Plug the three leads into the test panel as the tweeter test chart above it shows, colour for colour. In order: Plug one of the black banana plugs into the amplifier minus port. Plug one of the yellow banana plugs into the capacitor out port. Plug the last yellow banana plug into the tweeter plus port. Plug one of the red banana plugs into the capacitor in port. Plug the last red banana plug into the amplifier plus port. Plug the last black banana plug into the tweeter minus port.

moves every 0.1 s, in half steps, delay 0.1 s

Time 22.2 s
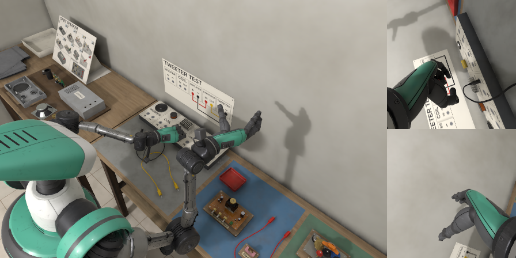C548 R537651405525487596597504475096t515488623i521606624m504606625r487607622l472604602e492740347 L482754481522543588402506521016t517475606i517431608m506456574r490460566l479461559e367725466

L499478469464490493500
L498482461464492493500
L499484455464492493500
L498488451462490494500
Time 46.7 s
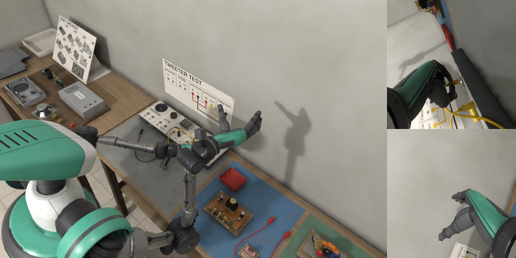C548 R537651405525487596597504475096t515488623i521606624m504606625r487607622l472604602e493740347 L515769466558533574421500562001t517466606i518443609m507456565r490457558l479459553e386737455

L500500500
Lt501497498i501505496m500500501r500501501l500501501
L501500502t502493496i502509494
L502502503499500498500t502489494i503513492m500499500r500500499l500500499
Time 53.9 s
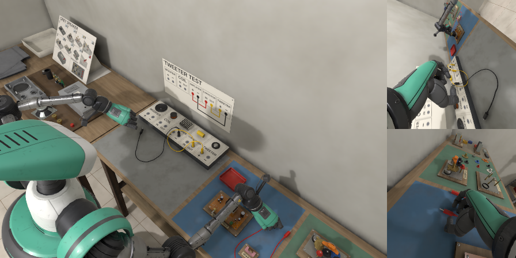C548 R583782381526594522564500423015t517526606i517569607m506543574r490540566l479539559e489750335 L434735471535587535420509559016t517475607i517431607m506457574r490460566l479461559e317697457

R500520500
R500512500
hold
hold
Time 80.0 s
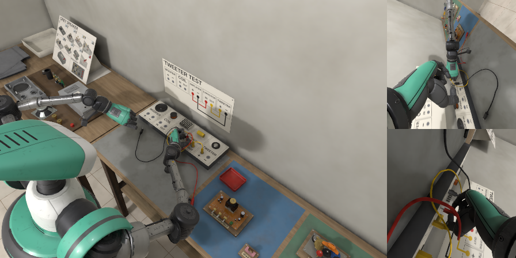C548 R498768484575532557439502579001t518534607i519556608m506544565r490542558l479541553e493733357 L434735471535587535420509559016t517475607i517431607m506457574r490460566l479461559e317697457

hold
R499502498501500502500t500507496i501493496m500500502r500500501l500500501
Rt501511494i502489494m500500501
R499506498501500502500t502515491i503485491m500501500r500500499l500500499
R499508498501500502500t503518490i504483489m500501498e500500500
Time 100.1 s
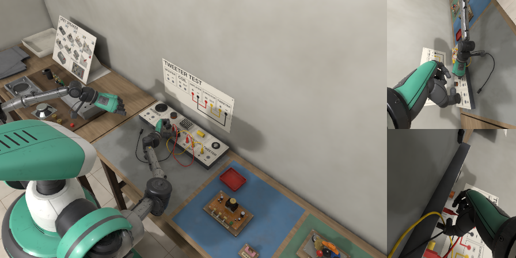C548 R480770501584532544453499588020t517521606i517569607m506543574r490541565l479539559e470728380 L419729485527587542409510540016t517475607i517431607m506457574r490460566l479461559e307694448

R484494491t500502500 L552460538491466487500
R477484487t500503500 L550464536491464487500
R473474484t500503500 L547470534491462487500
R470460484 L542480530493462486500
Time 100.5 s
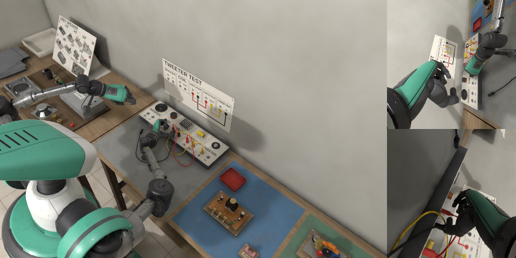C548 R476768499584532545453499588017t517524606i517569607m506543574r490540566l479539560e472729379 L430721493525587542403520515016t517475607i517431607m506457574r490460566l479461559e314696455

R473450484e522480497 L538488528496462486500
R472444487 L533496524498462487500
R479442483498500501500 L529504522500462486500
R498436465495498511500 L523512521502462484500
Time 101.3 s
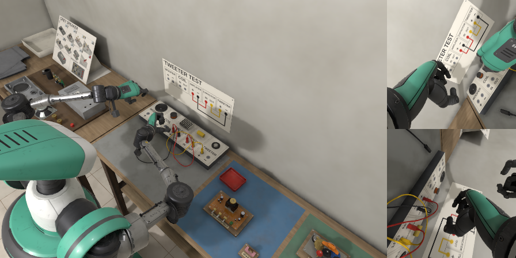C548 R473747486578543545451499587016t517525606i517569607m506543574r490540566l479539560e489721370 L440722503518584551414539467016t517475607i517431607m506457574r490460566l479461559e327700463

R548472403493498514500e569478408 L510532508508464480500e531518513
R550476402493498514500e561482404 L507534507508464480500e532522512
R549478400494498513500e553480400 L506538506507464478500
R550484399493498512500 L503540505507466478500
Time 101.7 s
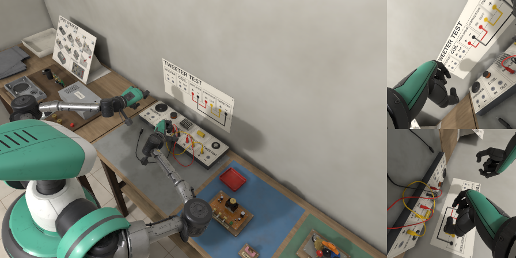C548 R483740464571554545448498585016t517525606i517569607m506543574r490540566l479539560e503716352 L442729505515579560433553447016t517475607i517431607m506457574r490460566l479461559e332704466

R550484399493498512500 L503540505506466477500
R549484400493498512500 L502540503504466478500
R548488398493498512500 L501540502503466476500
R550488399495498511500 L500540500503468476500
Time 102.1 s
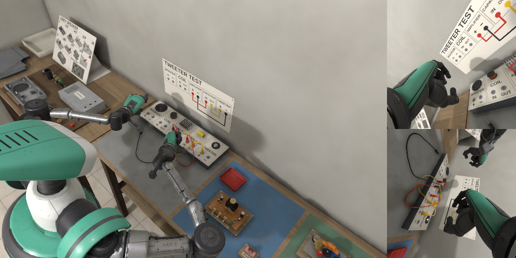C548 R493738443566561544446497584016t517525606i517569607m506543574r490540566l479539560e511712329 L443737506512574566457564436016t517475607i517431607m506457574r490460566l479461559e340711468

R550490399495498511500 L500540500501468476500
R550490399493498512500e487460379 L498538501499466477500
R550492399493498512500e475458380 L498536501496466476500
R550492399493498512500 L499536498495468474500
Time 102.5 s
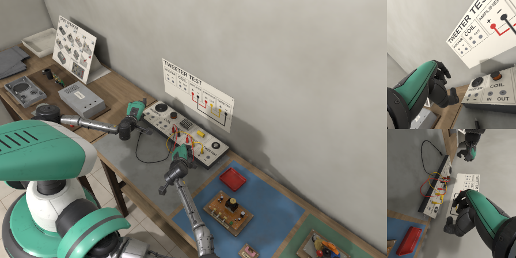C548 R502736423561567543445496583016t517525606i517569607m506543574r490540566l479539560e511706305 L443745507509572568485569429016t517475607i517431607m506457574r490460566l479461559e349719468

R550492399494498513500 L499534498495468474500
R552494398494498513500 L499534498493468476500
R552494398494498513500 L498530501492468477500
R552496398492498513500 L498530501490468478500e540522492
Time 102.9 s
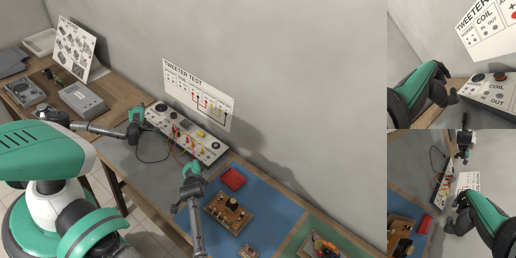C548 R511735402554573542444495582016t517525606i517569607m506543574r490540566l479539560e502699282 L442753507507574567514566426016t517475607i517431607m506457574r490460566l479461559e357726466

R553496400493498514500 L497528499490468478500
R553498400492498517500 L499526498490468478500
R553500402491496518500 L500526500487468477500
R542502422490496521500 L500524500487468477500
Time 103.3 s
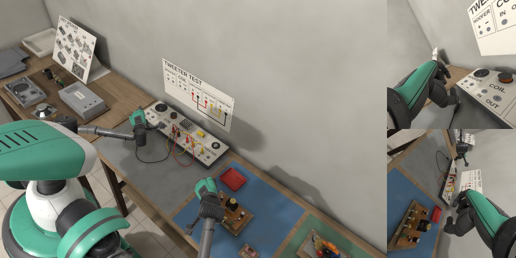C548 R521735382545580539442493581016t517525606i517569607m506543574r490540566l479539560e490695267 L442759506505578563540556428016t517475607i517431607m506457574r490460566l479461559e364731464

R530502448490496521500 L502522499488468479500e535532477
R517502474 L503520498487470480500e535566452
L502518499488472482500e537582432
R503500498498500501500 L497520499488472482500e540576427
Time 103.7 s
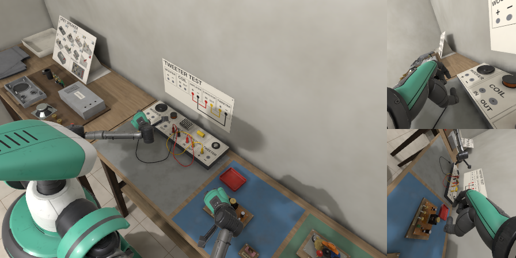C548 R525735373535586536441491580016t517525606i517569607m506543574r490540566l479539560e486694264 L442763506504583556563541434016t517475607i517431607m506457574r490460566l479461559e372739458

L498516501488470482500e550554431
L500518500485468481500e556540436
R500500500 L500518500485466481500e559526441
L500518500485466481500e559516448
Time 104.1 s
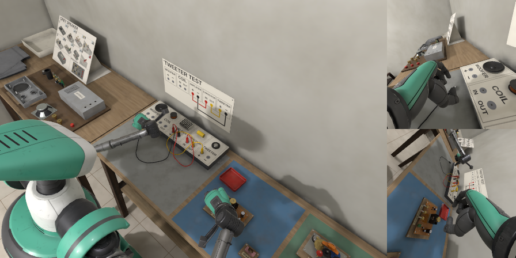C548 R526735372535587535441491580016t517525606i517569607m506543574r490540566l479539560e487694264 L442767506504587549578528445016t517475607i517431607m506457574r490460566l479461559e381751444

L502514499486468483500e559504456
L502512499486468483500e558496461
L503510501486466483500e557486467
L503510501486470483500e551482476
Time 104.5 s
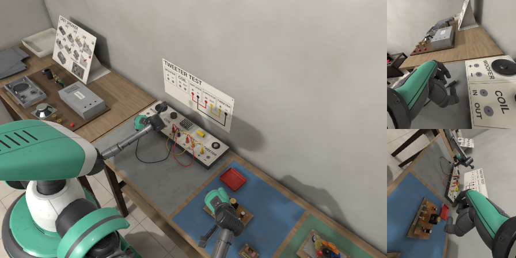C548 R526735372535587535441491580016t517525606i517569607m506543574r490540566l479539560e487694264 L442771505505592539593510465016t517475607i517431607m506457574r490460566l479461559e393752435

L503508501488476486500e539482483
L500506500493484493500e525488491
L500502500498492497500
hold
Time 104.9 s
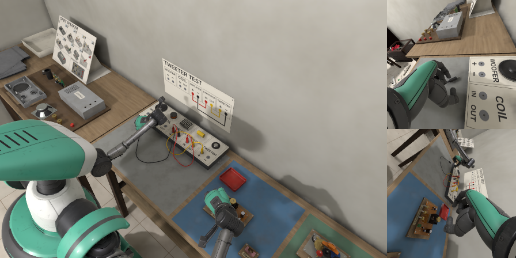C548 R526735372535587535441491580016t517525606i517569607m506543574r490540566l479539560e487694264 L442773505507594533598500480016t517475607i517431607m506457574r490460566l479461559e401749431

L498498501
hold
L488510501
L473526503500498500500e473516503
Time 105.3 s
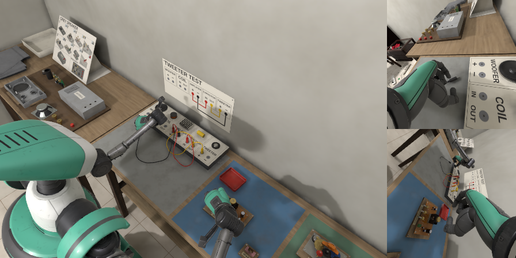C548 R526735372535587535441491580016t517525606i517569607m506543574r490540566l479539560e487694264 L442773505507594534598500480016t517475607i517431607m506457574r490460566l479461559e402749431

L462540504498496501500e465522504
L459542503498496501500
L468540502500496500500
L478534503
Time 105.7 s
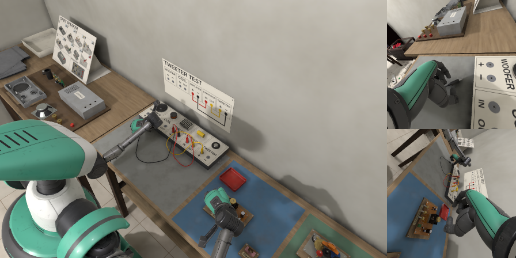C548 R526735373535587535441491580016t517525606i517569607m506543574r490540566l479539560e487694264 L435781506506594533598500483016t517475607i517431607m506457574r490460566l479461559e396753431

L488532501
L494528499
L499520498
hold
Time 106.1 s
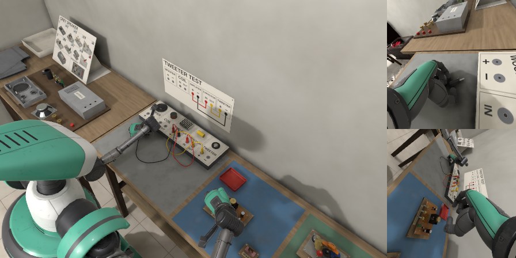C548 R526735372535587535441491580016t517525606i517569607m506543574r490540566l479539560e487694264 L433787506505594534599500483016t517474606i517431607m506457574r490460566l479461559e393755429

L500504500
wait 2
Lt500496500i500505500
L500506500
hold
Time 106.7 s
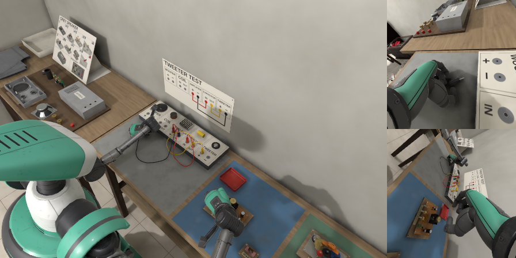C548 R526735372535587535441491580016t517525606i517569607m506543574r490540566l479539560e487694264 L433787506506594534599500483015t517474606i517432607m506457574r490460566l479461559e393756429

L498506501498500501500t500497501i501505501
hold
Li501505500
Lt499497500i500505500
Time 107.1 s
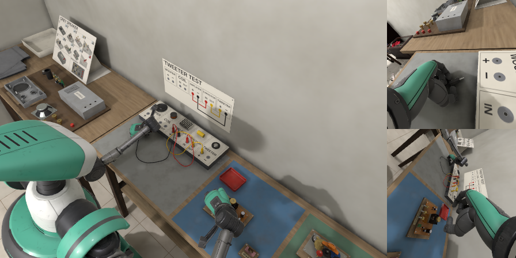C548 R526735372535587535441491580016t517525606i517569607m506543574r490540566l479539560e487694264 L433787506506594534599500483009t518471606i518438608m506457574r490460566l479461559e394755429

Lt499496500i500505500
Li500505500
Lt500496500i501505500
L498502501t500499500i500501500
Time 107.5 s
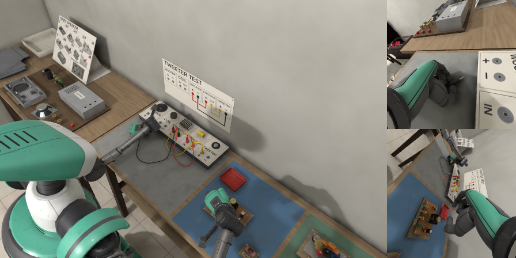C548 R526735372535587535441491580016t517525606i517569607m506543574r490540566l479539560e487694264 L433787506506594534599500483005t518469606i518442608m506457574r490460566l479461559e394755429

L498494501t500498499i500502498m500500499
L499486503t500495498i501504497m500500497r500500497l500500498
L501476502i501505497
L502464499498506501500t500498499i501503499m500500497l501500497
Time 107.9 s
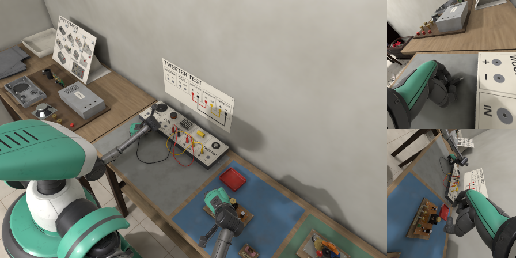C548 R526735373535587535441491580016t517525606i517569607m506543574r490540566l479539560e487694264 L433785506505594533599500483002t518467606i519443607m506456573r490460565l479460558e394755430

L502454499496514505500t500498499i500503499m500500497r500500497
L505440497494524509500m500500497l501500498e504496502
R500500500 L513426494493532512500m500500497r500500497l500500498e516494492
L521420488494536513500m500500497r500499498l500500498e524492486
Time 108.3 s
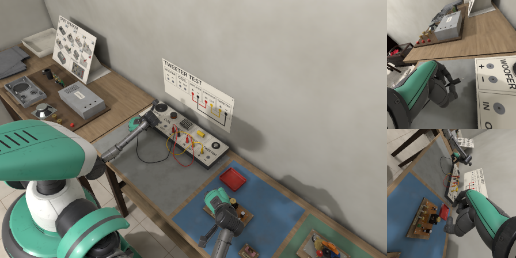C548 R526735373535587535441491580016t517525606i517569607m506543574r490540566l479539560e487694264 L434775506506595530596503471002t518466606i518443608m506456569r490460562l479460556e394755431

L526422485496538515500i501504498r500499498l500499498e522490490
L533430481498538516500m500499498e520492494
L539434479501538516500r500499499e516492499
L544442476503538515500
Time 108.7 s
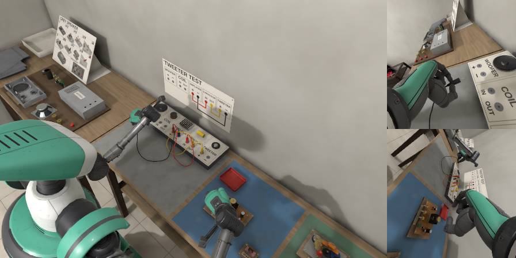C548 R526735372535587535441491580016t517525606i517569607m506543574r490540566l479539560e487694264 L438762503504597526586510450002t518466606i519443608m506456566r490460560l479460554e398753429

L549446472503538515500r500499499
L551452468506538516500e507490507
L554456466508536516500e503490512
L556462465510536515500e501488516
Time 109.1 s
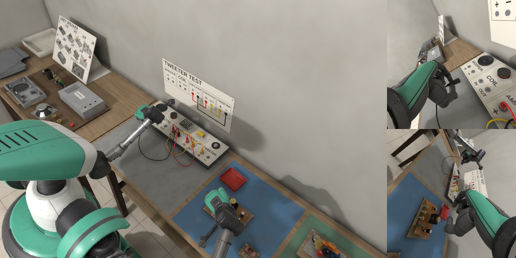C548 R526735372535587535441491580016t517525606i517569607m506543574r490540566l479539560e487694264 L449750497500596528565521427002t518466606i519443608m506455566r490459559l479459553e401751429

L558466464508536516500e504488517
L560470464510536515500e507488510
L562474463511536517500e510488508
L562478463512536518500e509486506
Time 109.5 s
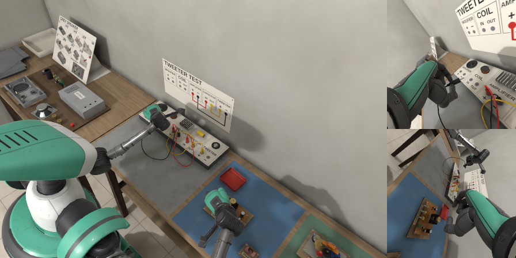C548 R526735372535587535441491580016t517525606i517569607m506543574r490540566l479539560e487694264 L461743490497594535542533415002t518466606i519443608m506455566r490459559l479459553e402748432

L561482462514534517500e509488503
L561486462514534517500t500498498e509486506
L562488463514534517500t500499499e512486507
L560492464515532519500e512486504
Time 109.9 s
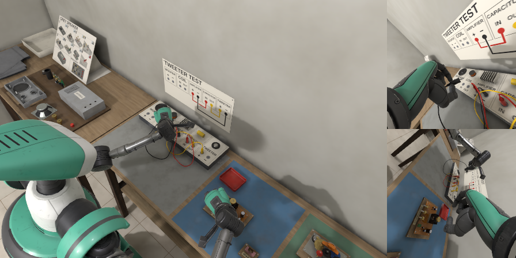C548 R526735372535587535441491580016t517525606i517569607m506543574r490540566l479539560e487694264 L474739483495589545515545412002t518466606i519443608m506455566r490459559l479459553e404745433

L559494466515532519500t500498498m500500499r500499499l500500499e511482509
L559498466516532521500e509480513
L555500468516532521500l500499499e510484508
L554502469516532521500t500499499m500500499e512490499
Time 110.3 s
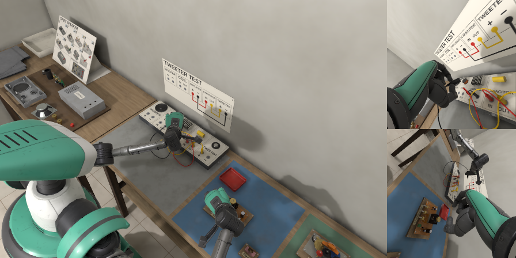C548 R526735372535587535441491580016t517525606i517569607m506543574r490540566l479539560e487694264 L486738476493583556489555417002t518466606i519443608m506455565r490458558l478459553e407742435

L554504469517530522500t500498499e511488502
L551506468517530522500t500499499e512478511
L550510471516530523500t500498499e509478511
L547510473516530523500t500497498i501505498r500500499
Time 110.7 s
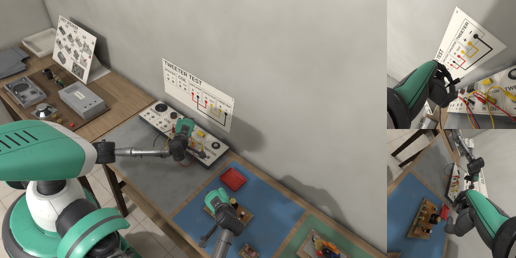C548 R526735372535587535441491580016t517525606i517569607m506543574r490540566l479539560e487694264 L497739470494574567463560429002t518466606i519443608m506455564r490458558l478458552e409738436

L545512474516528523500t500496498m500500499l500500499e508486502
L542512477517528525500i501506497r499499498e509478511
L542514479517528525500t500495497i501507496e508478512
L538518482517528525500e506486506
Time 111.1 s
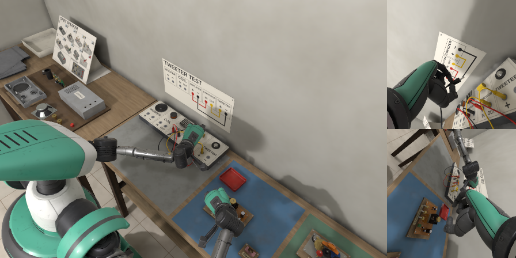C548 R526735372535587535441491580016t517525606i517569607m506543574r490540566l479539560e487694264 L507741466496565576440559446002t518466606i519444608m506455563r490457556l478458551e412734437

L535518481515528526500t500493497i501508496
L534518482515526526500
L531520484516526528500e505488504
L530522487516526528500t500494497e504484509
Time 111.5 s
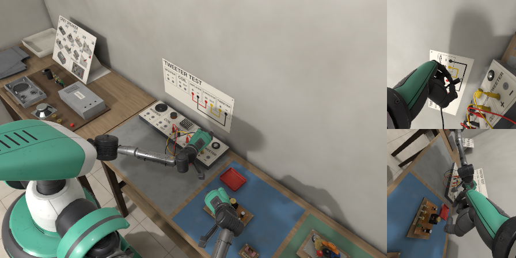C548 R526735372535587535441491580016t517525606i517569607m506543574r490540566l479539560e487694264 L513744463499557582423552463001t518466606i519444608m506455563r489457556l478458551e413732437

L525522491516526528500
L523524492514524529500t501493497
L522522493514524529500
L518524495514524529500t500494497
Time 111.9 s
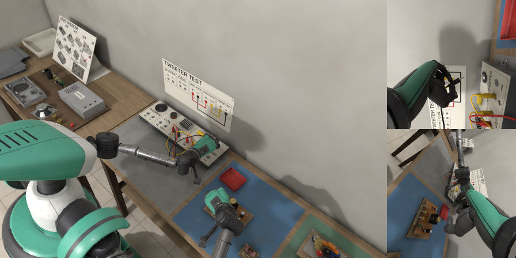C548 R526735372535587535441491580016t517525606i517569607m506543574r490540566l479539560e487694264 L519748460504547588409538483001t518466606i518444608m506455563r489457556l478458551e414730438

L514526496516524531500t500493496
L512528499514522532500t500494497i501507497
L510526501514522532500t500496498i501505498
L508524502512518528500t500497498i501504498m500500501r500500501l501500501
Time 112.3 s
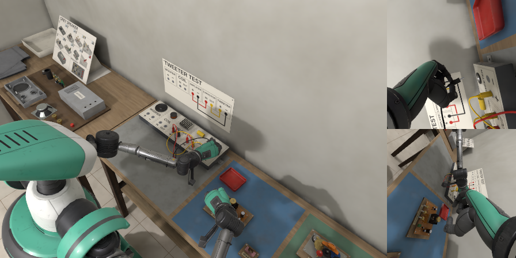C548 R526735372535587535441491580016t517525606i517569607m506543574r490540566l479539560e487694264 L523754460510538592401515504001t518466606i518444609m506455563r489457556l478458551e414728439

L506520501511516524500m500500502r500501502
L503512501506510516500
Ll501501501
hold
